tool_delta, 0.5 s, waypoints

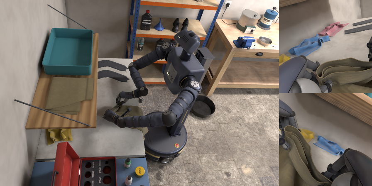R 11 1339 1100, -46 86 -21, -88 -46 7, 0, tips 16 35 125, 22 50 126, 3 47 126, -12 47 122, -27 49 109. L -36 1334 979, -2 90 45, 83 26 -49, 0, tips 24 -55 118, 21 -71 125, 5 -40 122, -12 -55 122, -27 -87 110. Base. Camera 2204, 10 73 68, 99 -13 0

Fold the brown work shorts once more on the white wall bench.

R494546531508503495500t500520493i497488495m501494497r500501500l500500500 L472469508507495484500t496485491i500513497m501504498r500499500l500500500 B500500500
